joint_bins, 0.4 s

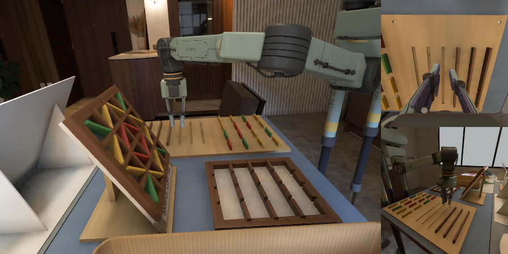R joints -19 105 91 88 74 90 39, 726 -244 69, -1 1 -100, 95 -31 -1, 21. Torso joints 588. Base. Camera 915 489 354, -28 -88 -38, -94 33 -5

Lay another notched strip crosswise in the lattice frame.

160 122 136 94 133 128 131 45 128 128 128 128
